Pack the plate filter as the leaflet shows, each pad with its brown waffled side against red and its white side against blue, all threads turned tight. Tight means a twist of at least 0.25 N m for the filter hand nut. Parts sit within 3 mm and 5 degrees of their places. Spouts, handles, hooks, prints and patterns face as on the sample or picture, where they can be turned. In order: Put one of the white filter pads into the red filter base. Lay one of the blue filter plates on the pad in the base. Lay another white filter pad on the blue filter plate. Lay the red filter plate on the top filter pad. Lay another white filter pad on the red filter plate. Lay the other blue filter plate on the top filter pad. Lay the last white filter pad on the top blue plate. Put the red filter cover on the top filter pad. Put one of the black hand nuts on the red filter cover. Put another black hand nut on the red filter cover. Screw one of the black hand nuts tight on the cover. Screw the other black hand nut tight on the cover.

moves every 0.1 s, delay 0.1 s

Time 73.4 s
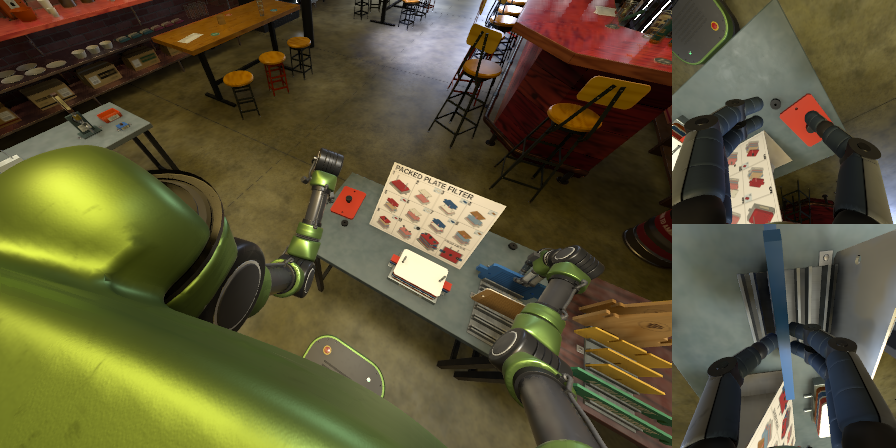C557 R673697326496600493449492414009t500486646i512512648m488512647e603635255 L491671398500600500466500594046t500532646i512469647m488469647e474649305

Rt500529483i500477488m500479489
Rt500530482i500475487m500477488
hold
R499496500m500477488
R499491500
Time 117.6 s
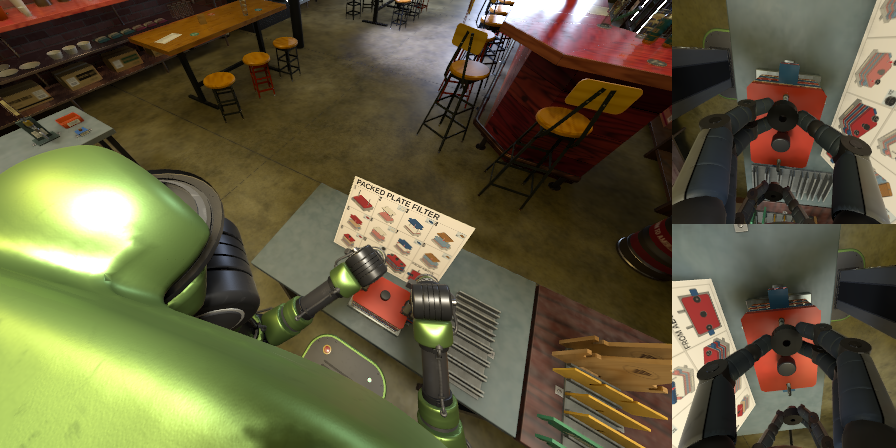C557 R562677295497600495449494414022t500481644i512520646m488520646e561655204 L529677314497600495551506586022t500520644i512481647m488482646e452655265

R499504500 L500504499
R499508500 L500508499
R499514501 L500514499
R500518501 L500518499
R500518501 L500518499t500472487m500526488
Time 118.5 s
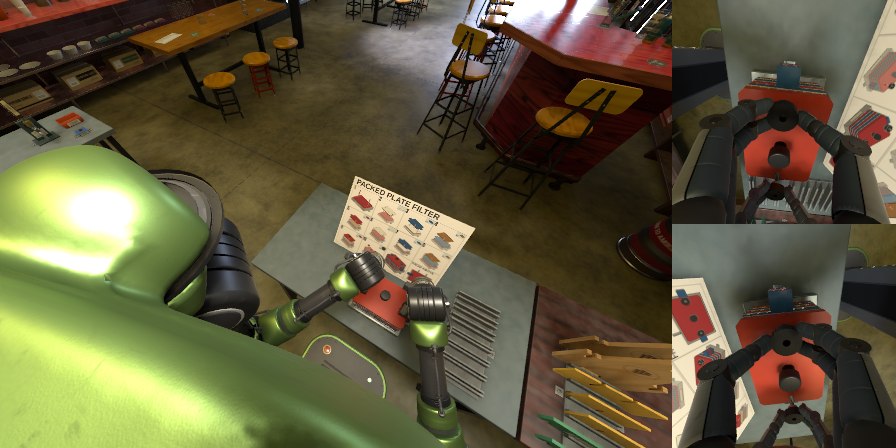C557 R562686295497600495449494414022t500481644i512520646m488520646e561655201 L529686314497600495551506586022t500521644i512481647m488482646e449654263

R499508499t500499500i500501500m500501500 L499508500t500501500i500499500m500499500
Rt500499500i500502500m500502500 Lt500502500i500498500m500498500
Rt500498500i500503500m500503500 Lt500503500i500497500m500497500
Rt500497500i500504500m500504500 Lt500503500i500496500m500497500
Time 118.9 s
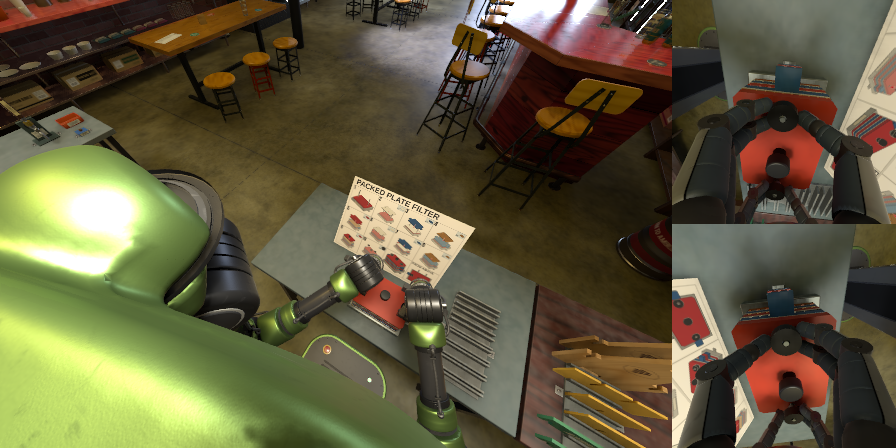C557 R562688295497600495449494414027t500478644i512522647m488521646e561655200 L529688314497600495551506586027t500523645i512479647m488480647e448654263

Rt500494500i500505500m500506500 Lt500507500i500493499m500492499
Rt500494501 Lt500505501m500493500
Rt500496501 Lt500502501i500497500m500495500
R494500499501500499500 L494500499m500499500
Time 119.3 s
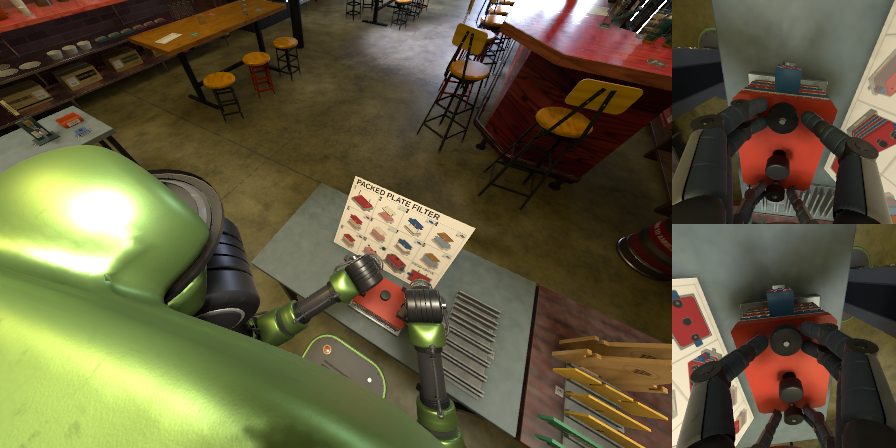C557 R562689295497600495449494414038t500472645i512527647m488527646e561655200 L529689314497600495551506586040t500529645i512473646m488473647e448654263

R484500499502500499500 L484500500501500499500
R481501497502500498500 L481500499502500499500
R489500493503500498500 L489500494503500498500
R501500490503500498500 L502500491503500498500
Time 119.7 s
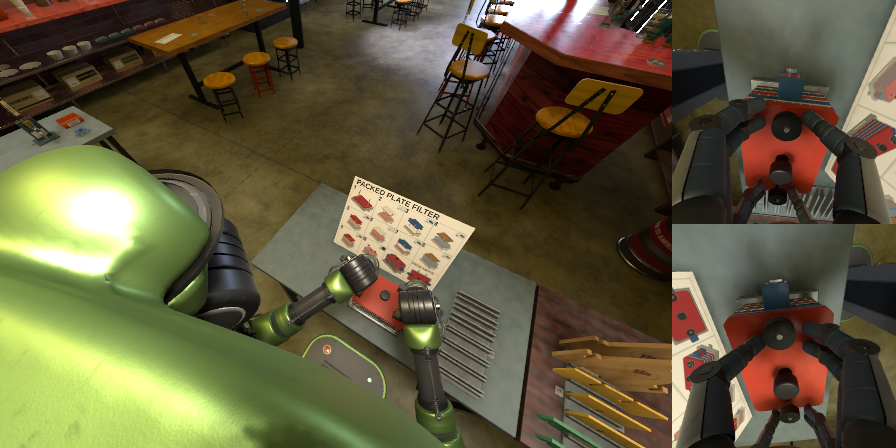C557 R558689295498600496449496414040t500471645i512528647m488528646e562655199 L525689314498600496551505586039t500529646i512472647m488472647e444653260

R512500490503500499500 L512500490503500498500t500501500
R516500488502500499500 L515500488502500499500
R515500484t500504500 L514500484t500497499
R509500480 L509499481t500496499
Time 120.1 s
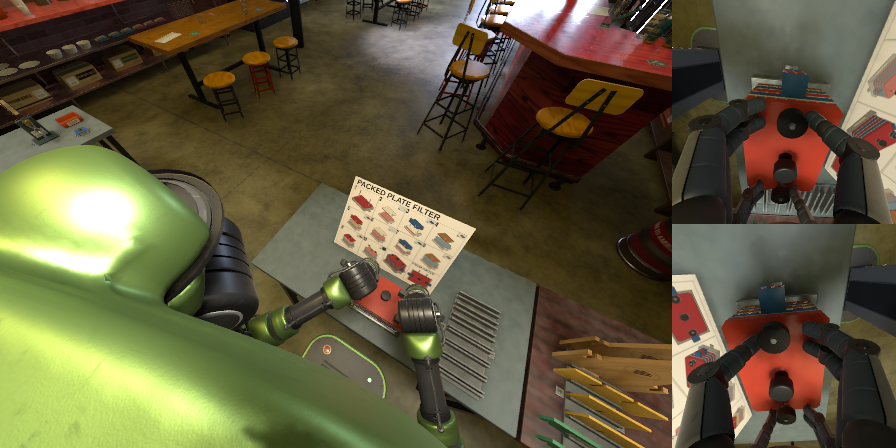C557 R560689292500600500449500414043t500468646i512528647m488528646e563654194 L527689312500600499551501586043t500532646i512472647m488472647e443653261

R501500478t500506499 L502499479t500494499
R502499482t500507499 L502499482t500493499
R511499489t500509498 L511500489t500492499
R519499506t500508498 L519500506500500500500t500492499
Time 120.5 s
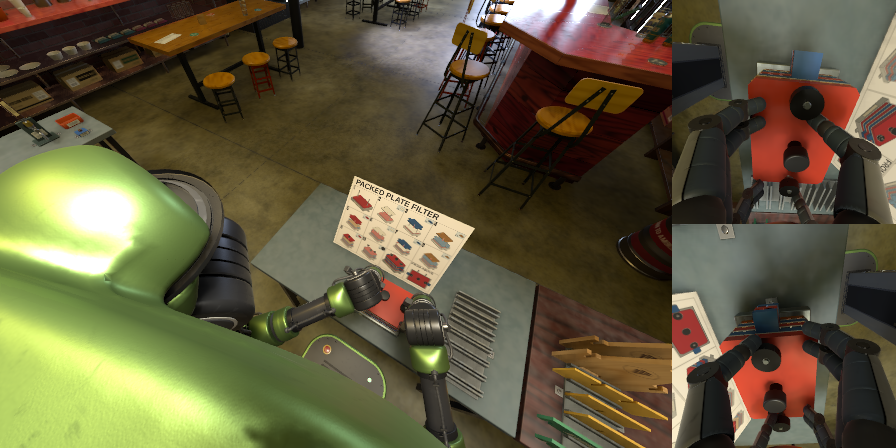C557 R562689287500600500449500414044t500467646i512528647m488528646e562652187 L529689306500600500551500586043t500533646i512472647m488472647e441653263

R523500528t500503499 L523500529t500497499
R515500535t500498501 L514500536t500502500
R500500525t500497501 L499500525
R483500513t500497501 L483500512
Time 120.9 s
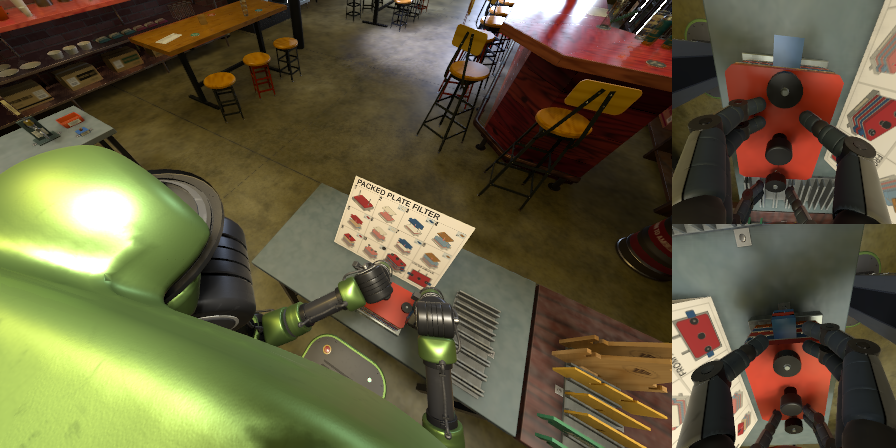C557 R569689293500600500449500414037t500474645i512528647m488528646e560654195 L537689313500600500551500586037t500526645i512472647m488472647e451655266

R471499511 L472499511i500506499
R470499515m500493499 L470499515i500509498
R476499518m500492499 L477500517i500510498
R486500518m500496500 L486500518i500505499
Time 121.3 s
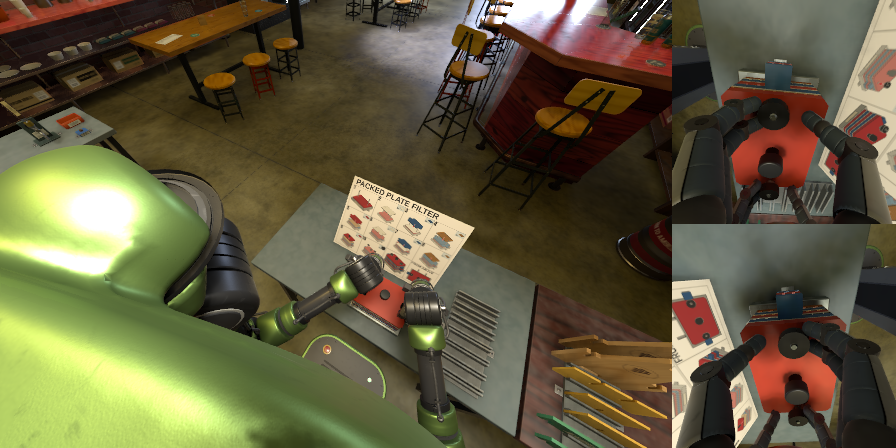C557 R562689298500600500449500414042t500471646i512530647m488530647e561655200 L529689318500600500551500586042t500528645i512470647m488469647e447654263

R495500518i500495499m500499500 L495501518i500500501m500506499
R493500507i500493499m500501500 L493500507i500498501m500508499
R482500486i500491499 L482500486m500509499
R479500470i500490499 L479499470m500510499
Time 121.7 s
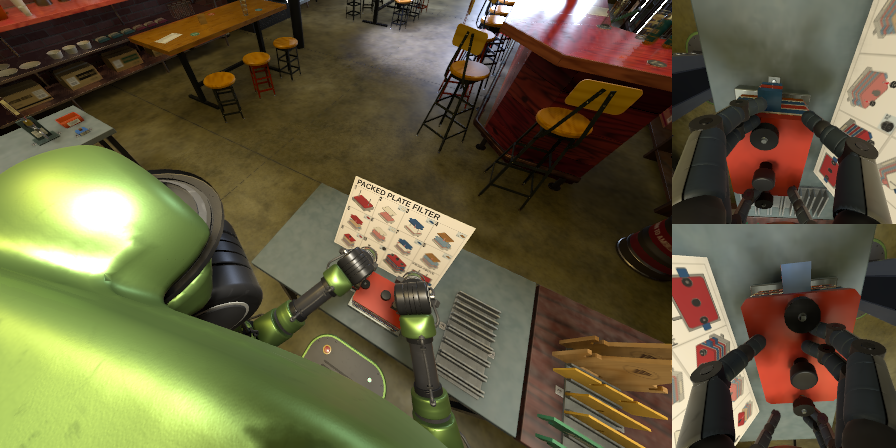C557 R558689303500600500449500414042t500471646i512533647m488527646e562655205 L526689322500600500551500586042t500528645i512473647m488467647e448654260

R490499464i500497500 L489499464m500503500
R504499472i500501500 L503499472m500499500
R513500487 L513500488m500497500
R517500498i500502500 L517500498
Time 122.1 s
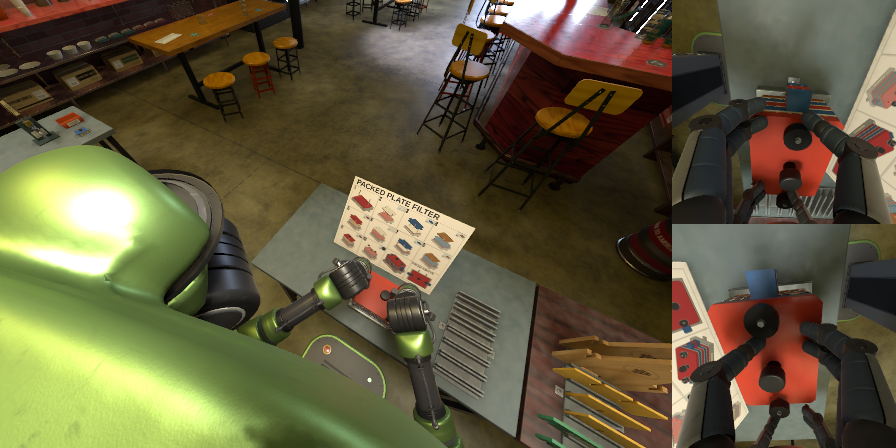C557 R554689293500600500449501414039t500471646i512526646m488528646e565654197 L522689313500600500551500586038t500529645i512472647m488475646e438651258

R521501497 L521500497
R520501491t500504499 L520500491
R516500484 L516500485t500496500
R508500481t500506499 L508500481
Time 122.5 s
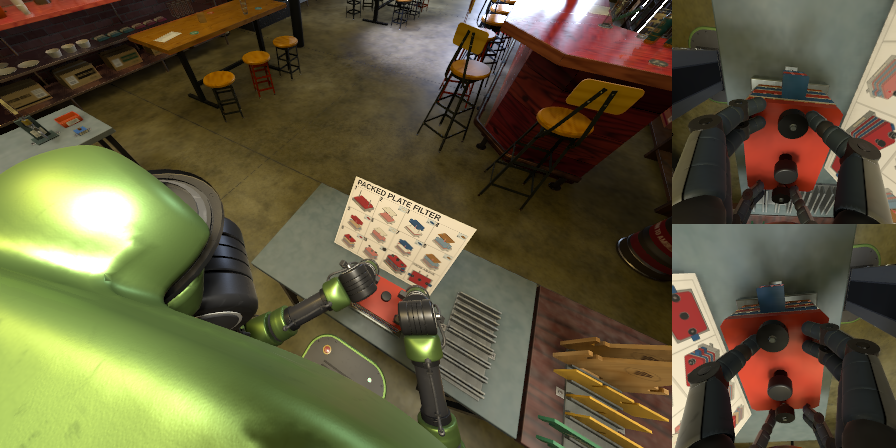C557 R560689291500600500450500414044t500467646i512527646m488528646e563653192 L527689311500600500551500586043t500532646i512472647m488472646e442653260

R500499480t500508498 L500499480t500494500
R501500484t500509498 L501500484t500492499
R511500490t500511498 L511500491t500491499
R519499507 L519500507t500491498
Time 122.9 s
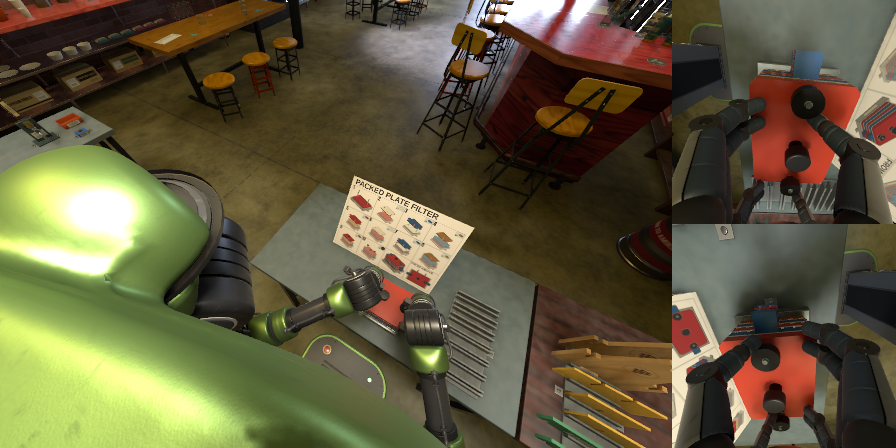C557 R562689287500600500449500414043t500468646i512528646m488528646e562652188 L529689306500600500551500586044t500533646i512472647m488472646e440653263

R523499529t500503500 L523499529t500496499
R515500536t500497501 L515500536t500502500
R500500525t500496501 L500500525t500504501
R484500513t500496501 L484500513
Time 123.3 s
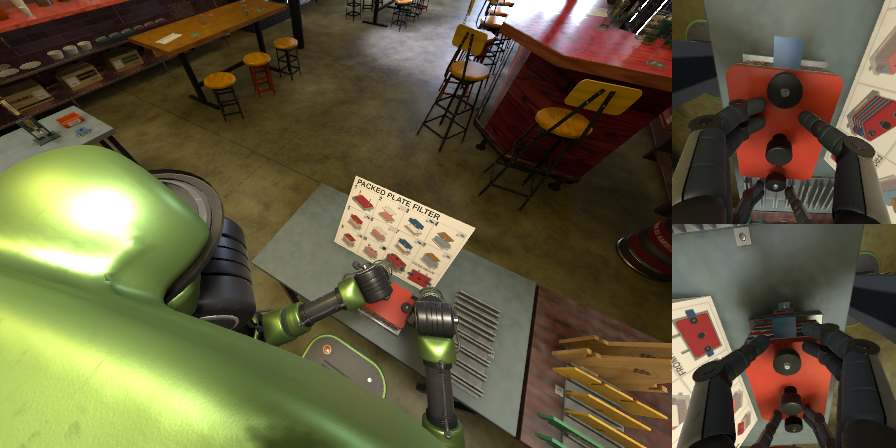C557 R569689293500600500449500414036t500475645i512528646m488528646e560654195 L536689313500600500551500586036t500525645i512472647m488472646e451655266

R473499512 L472500511t500502500i500506499
R471499516m500493500 L471500515i500510498
R477499517m500491499 L477500517i500510498
R486499518m500495500 L487500518i500505499
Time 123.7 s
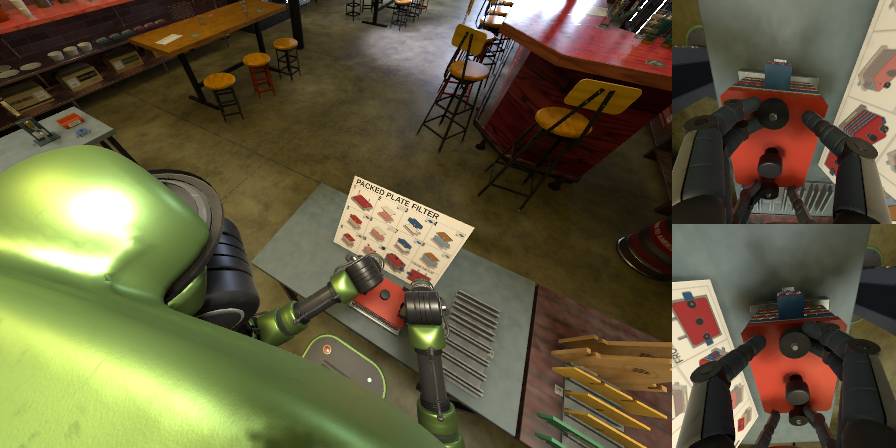C557 R562689298500600500450500414042t500471646i512530647m488531647e561655201 L529689318500600500551500586043t500529645i512469647m488469647e447654263

R495500518i500494499m500499500 L495500518i500500501m500507499
R492500507i500492499m500501500 L493500506i500498501m500509499
R481500486i500489499 L481500486m500511499
R476500475i500489498m500501500 L476499476m500511499
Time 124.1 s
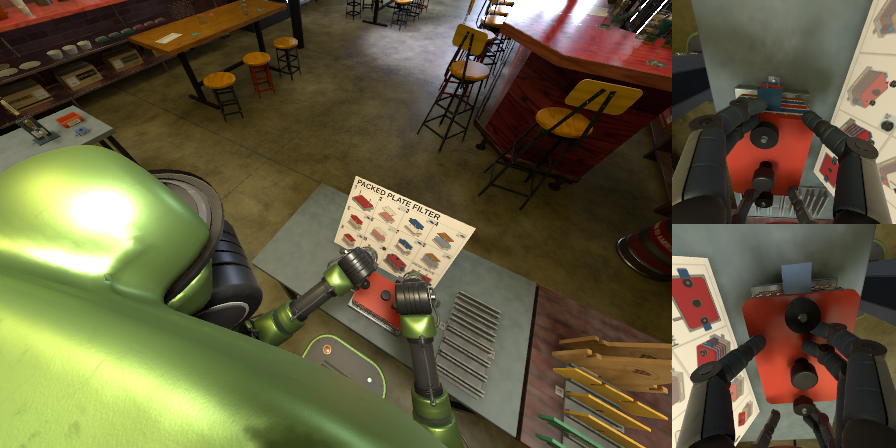C557 R558689302500600500449500414041t500471646i512532647m488527647e562655204 L525689322500600500551500586042t500529645i512473647m488468647e446653258

R481500478i500496499 L481499479m500504499
Ri500501500 L490499489m500499500
Ri500503501 Lm500497500
hold
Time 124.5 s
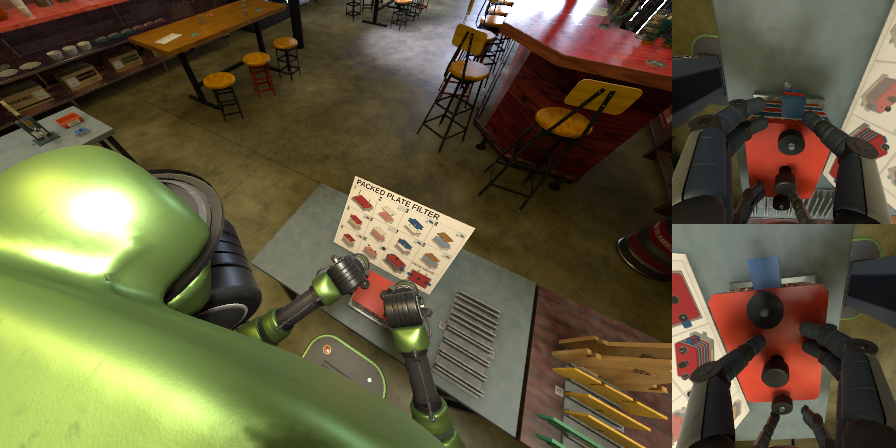C557 R552689296500600500449500414038t500471646i512525646m488527647e564655201 L519689316500600500551500586039t500529645i512472647m488475646e439651256

hold
hold
hold
R505499489 L505499489
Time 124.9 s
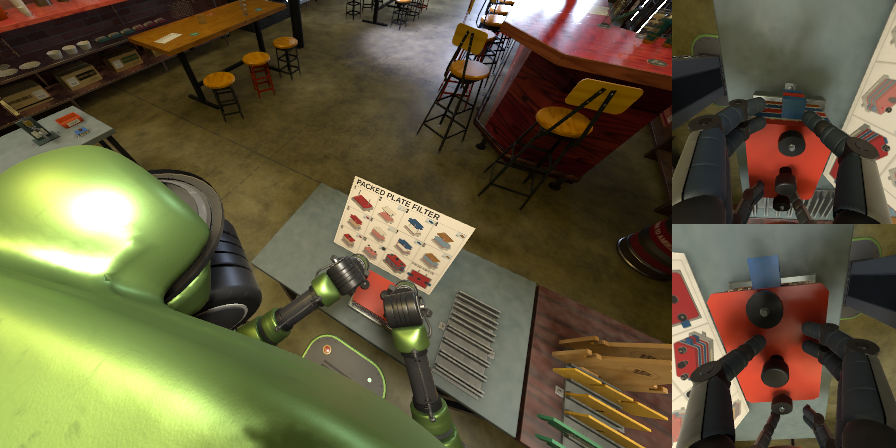C557 R552689296500600500449500414039t500471646i512528647m488527647e563655200 L519689316500600500551500586040t500529645i512472647m488472646e439651255

R511499482 L511499481
R515499484 L515499484
R516500493 L517499493
R518500497 L518500497
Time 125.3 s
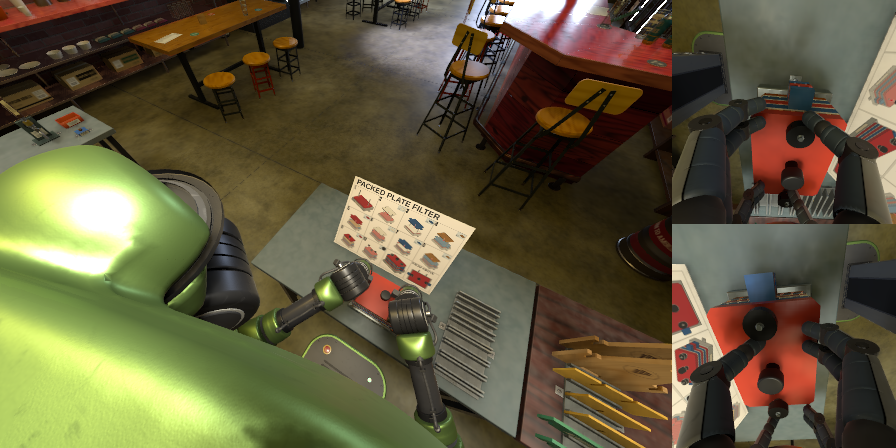C557 R555689293500600501449500414041t500470646i512528647m488527647e564654195 L522689312499600500551500586041t500530645i512472647m488472646e439651258

R519500494t500504499 L519500494
R516500487t500505499 L516499488t500495500
R511500483t500506499 L511499483
R504500481t500508499 L503500481t500493499
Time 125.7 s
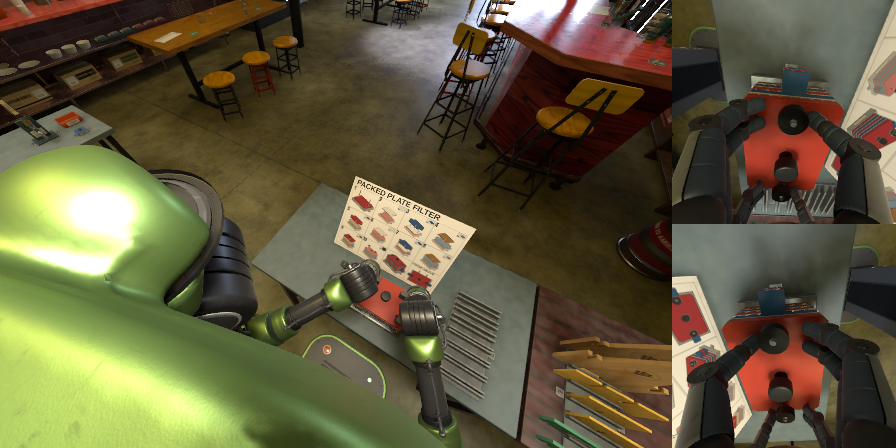C557 R560689291500600500450500414045t500466646i512528647m488527647e563653192 L528689310500600500551500586044t500533646i512472647m488472646e442653261

R500500481t500510498 L499500482t500491499
R506500486t500511498 L506500487t500490498
R516500496t500512498 L516500496t500489498
R522499518 L522500518t500492498
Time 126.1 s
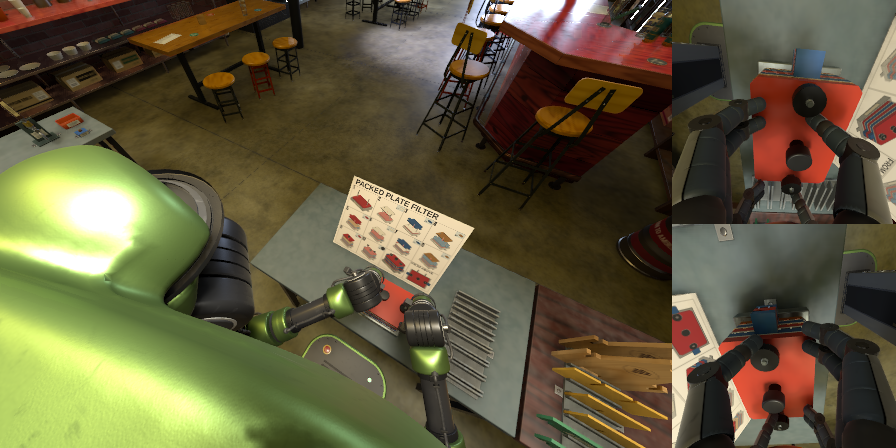C557 R562689286500600500449500414041t500470645i512528647m488527647e562652187 L529689306500600500551500586041t500531646i512472647m488472646e440653264

R521500535t500499500 L520500536t500501500
R507500533t500495501 L507500533t500504501
R492500519 L492500519t500505501
R478499511 L478499511
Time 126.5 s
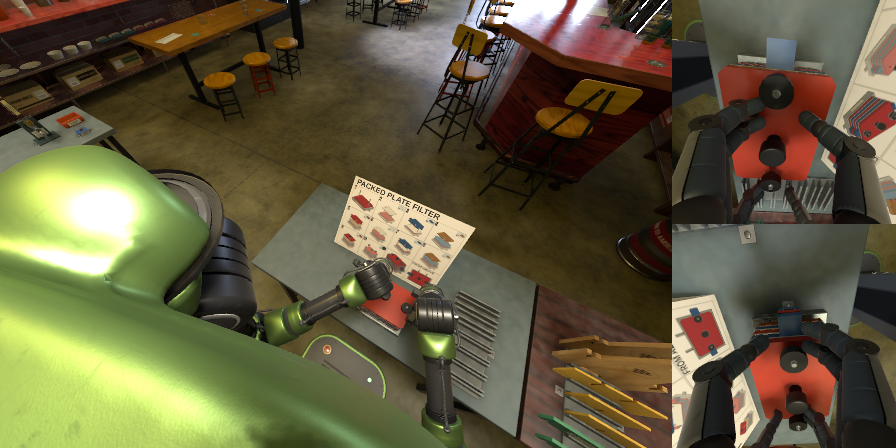C557 R569689295500600500449500414038t500474645i512528647m488530647e559654196 L536689314500600500551501586038t500526645i512469647m488472646e451655266

R471499513m500493499 L470500513i500509498
R474500517m500490499 L473500516i500511498
R481500517m500491499 L481500517i500510498
R491500518m500497500 L492500517i500503500
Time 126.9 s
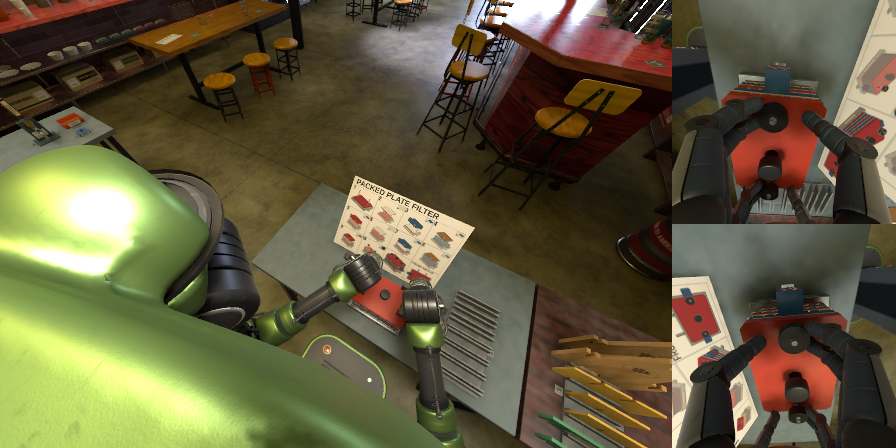C557 R562689299500600500449500414042t500471645i512532647m488529647e561655202 L529689318500600500551500586043t500529645i512471646m488467647e447654263

R495500514i500492499m500501500 L496500514i500499500m500508499
R487500497i500490498 L487500497i500498501m500510499
R477500477i500487498 L477500478i500498501m500512499
R482500466i500490498 L482499466m500510499
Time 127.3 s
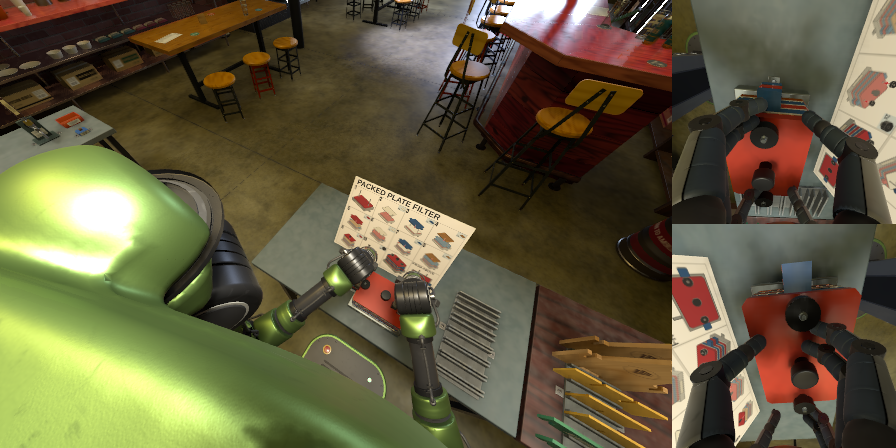C557 R558689302500600500449500414041t500471645i512533647m488527647e562655205 L525689322500600500551500586041t500529645i512473646m488468647e447654259

R496499466i500499500 L496498467m500501500
R509499480i500503501 L509499480m500498500
R515500494 L516500494m500496500
R519501498 L519500498
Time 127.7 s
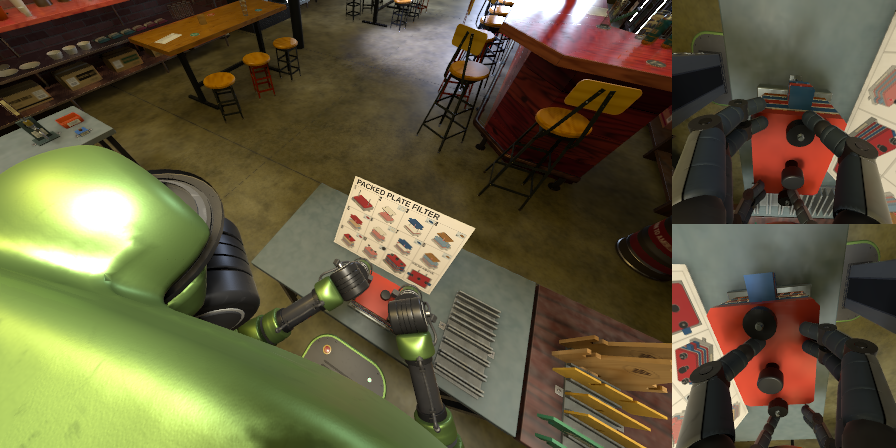C557 R555689293500600501450501414041t500469646i512526646m488528647e565654196 L523689312500600501551500586041t500531646i512472647m488474646e440652259

R521501494 L521500494
R518500487t500504499 L518500488t500497500
R512500482 L512500483t500495499
R504500480t500507499 L503499480t500494499
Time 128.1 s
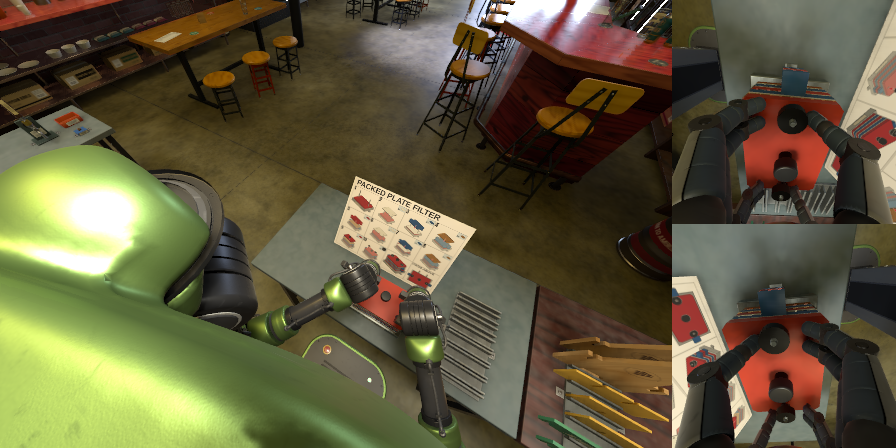C557 R561689291500600500449500414044t500466646i512527647m488528647e562653191 L528689310500600500551500586044t500533646i512472647m488472646e442653261

R499500481t500508499 L499499481t500493499
R506500487t500510499 L506499487t500492499
R516499497t500510499 L515500497t500491499
R522499518t500507499 L522500518t500493499
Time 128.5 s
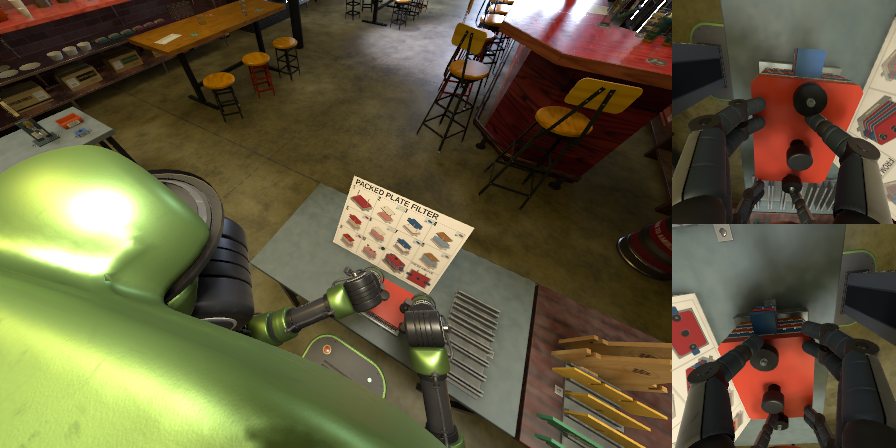C557 R562689286500600500449500414041t500470646i512527647m488528647e562652187 L530689306500600500551500586042t500530646i512472647m488472646e441653264

R521500536t500499500 L520500536t500501500
R507500533t500496500 L508500533t500503500
R492500519 L492500519t500504500
R478499511 L478500511
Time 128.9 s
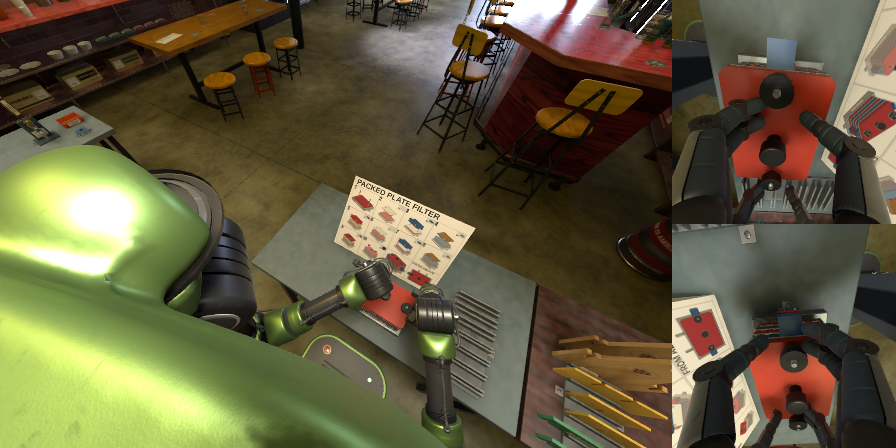C557 R569689295500600500449500414038t500474645i512527647m488530647e559654196 L536689314500600500551501586039t500527645i512469647m488472646e451655266

R470499514m500493499 L470500513i500509498
R473499517m500491499 L473500517i500511498
R481500517m500491499 L481500517i500510498
R492500517i500495499m500498500 L492500517i500502500m500506500
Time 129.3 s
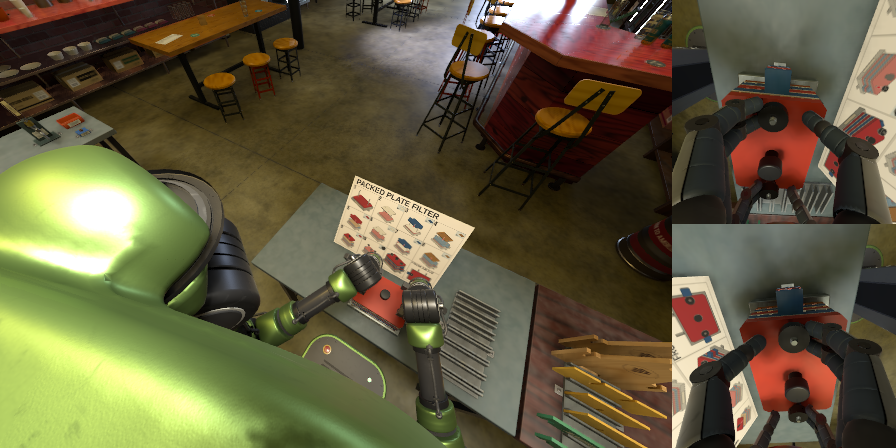C557 R561689299500600500449500414042t500471645i512532647m488529647e561655202 L529689319500600500551500586043t500529645i512471646m488467647e447654263

R496500514i500492498 L496500513i500499500m500509499
R487500497i500490498m500502500 L487500496i500498501m500510499
R476500479i500488498 L476500479m500512498
R477500476i500490498 L477499476m500510498
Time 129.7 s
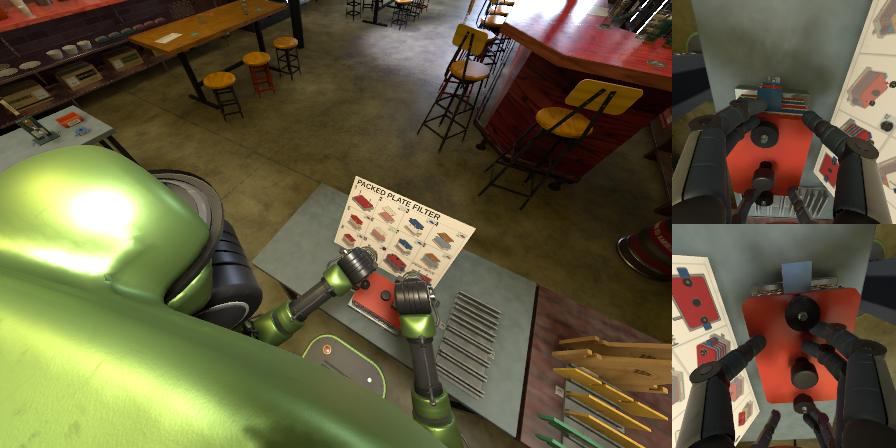C557 R558689302500600500449500414041t500471645i512532647m488527646e562655205 L525689321500600500551500586041t500529645i512473646m488468647e447654259

R485499483i500499500 Li500499500m500501500
Ri500502501 Lm500497501
Ri500503501 L499500499
R501500501
